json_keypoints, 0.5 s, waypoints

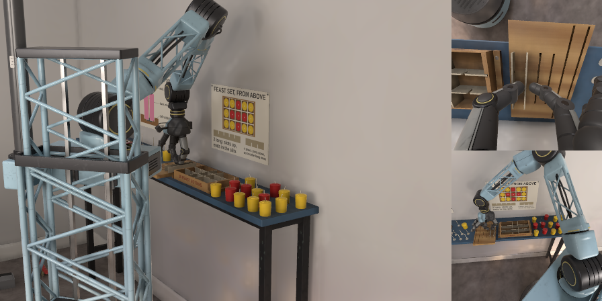R 720 23 53, 0 -1 -100, 65 76 -1, 8, tips 0 -17 176, 30 125 156, 0 15 178, -30 125 157. Camera -1497 -778 609, 94 26 -22, 26 -97 0
{"arm": {"points": [720.7, 23.7, 173.0, 711.1, 12.4, 53.1, 729.3, 33.8, 52.9], "thumb": [0.0, -16.8, 175.7], "index": [30.3, 125.0, 156.5], "middle": [0.0, 14.5, 178.0], "ring": [-30.3, 124.7, 156.8]}}

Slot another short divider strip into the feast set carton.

{"arm": {"points": [719.5, 24.0, 165.0, 713.7, 15.4, 45.0, 726.7, 30.6, 44.9], "thumb": [0.0, -10.1, 173.9], "index": [30.3, 123.0, 158.5], "middle": [0.0, 4.9, 175.3], "ring": [-30.3, 122.7, 157.8]}}
